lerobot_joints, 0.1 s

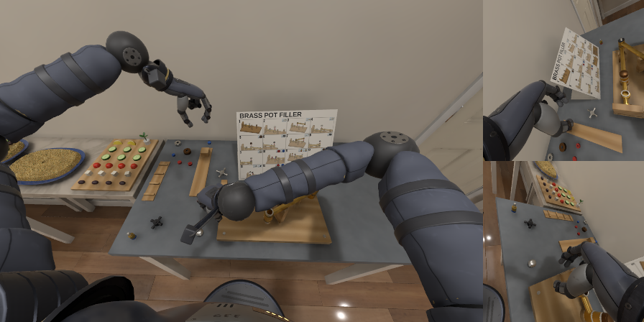R joints 87 5 -102 121 45 -68 75, 333 138 134, 0 0 -100, 62 79 0, 36, tips 14 21 124, 24 73 126, 6 73 125, -10 40 66, -21 39 59. L joints 101 60 -83 103 100 -67 -1, 541 221 321, 0 -1 -100, -71 71 0, 34, tips 15 -22 124, 24 -71 125, 6 -71 126, -10 -41 65, -21 -39 59. Torso joints 759. Base. Camera 129 13 610, 67 11 -74, 16 -99 0
{"right_j1.pos": 87.3, "right_j2.pos": 5.2, "right_j3.pos": -101.9, "right_j4.pos": 121.0, "right_j5.pos": 45.5, "right_j6.pos": -67.9, "right_j7.pos": 75.0, "right_grip.pos": 38, "right_thumb_x.pos": 14.4, "right_thumb_y.pos": 21.3, "right_thumb_z.pos": 124.1, "right_index_x.pos": 23.6, "right_index_y.pos": 72.6, "right_index_z.pos": 125.5, "right_middle_x.pos": 6.0, "right_middle_y.pos": 72.8, "right_middle_z.pos": 125.4, "right_ring_x.pos": -9.9, "right_ring_y.pos": 40.1, "right_ring_z.pos": 65.8, "right_little_x.pos": -21.2, "right_little_y.pos": 39.4, "right_little_z.pos": 59.1, "left_j1.pos": 100.6, "left_j2.pos": 60.0, "left_j3.pos": -83.0, "left_j4.pos": 102.7, "left_j5.pos": 99.7, "left_j6.pos": -67.2, "left_j7.pos": -0.9, "left_grip.pos": 35, "left_thumb_x.pos": 14.6, "left_thumb_y.pos": -22.3, "left_thumb_z.pos": 124.2, "left_index_x.pos": 23.6, "left_index_y.pos": -70.9, "left_index_z.pos": 125.3, "left_middle_x.pos": 6.5, "left_middle_y.pos": -71.1, "left_middle_z.pos": 125.6, "left_ring_x.pos": -10.3, "left_ring_y.pos": -40.6, "left_ring_z.pos": 65.4, "left_little_x.pos": -21.0, "left_little_y.pos": -39.2, "left_little_z.pos": 59.4, "t1.pos": 759.3, "forward.pos": 0.0, "left.pos": 0.0, "turn_left.pos": 0.0}

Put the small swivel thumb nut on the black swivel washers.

{"right_j1.pos": 81.5, "right_j2.pos": -2.1, "right_j3.pos": -103.8, "right_j4.pos": 115.2, "right_j5.pos": 40.1, "right_j6.pos": -70.5, "right_j7.pos": 77.6, "right_grip.pos": 38, "right_thumb_x.pos": 14.2, "right_thumb_y.pos": 21.3, "right_thumb_z.pos": 124.0, "right_index_x.pos": 24.4, "right_index_y.pos": 72.4, "right_index_z.pos": 125.7, "right_middle_x.pos": 6.0, "right_middle_y.pos": 72.8, "right_middle_z.pos": 125.4, "right_ring_x.pos": -10.0, "right_ring_y.pos": 39.8, "right_ring_z.pos": 66.2, "right_little_x.pos": -20.9, "right_little_y.pos": 39.5, "right_little_z.pos": 59.2, "left_j1.pos": 100.5, "left_j2.pos": 59.9, "left_j3.pos": -83.0, "left_j4.pos": 102.8, "left_j5.pos": 99.6, "left_j6.pos": -67.2, "left_j7.pos": -0.8, "left_grip.pos": 35, "left_thumb_x.pos": 14.7, "left_thumb_y.pos": -22.3, "left_thumb_z.pos": 124.2, "left_index_x.pos": 23.6, "left_index_y.pos": -71.1, "left_index_z.pos": 125.2, "left_middle_x.pos": 6.4, "left_middle_y.pos": -71.6, "left_middle_z.pos": 125.6, "left_ring_x.pos": -10.4, "left_ring_y.pos": -40.7, "left_ring_z.pos": 65.2, "left_little_x.pos": -20.8, "left_little_y.pos": -39.1, "left_little_z.pos": 59.3, "t1.pos": 760.1, "forward.pos": 0.1, "left.pos": 0.0, "turn_left.pos": 0.0}
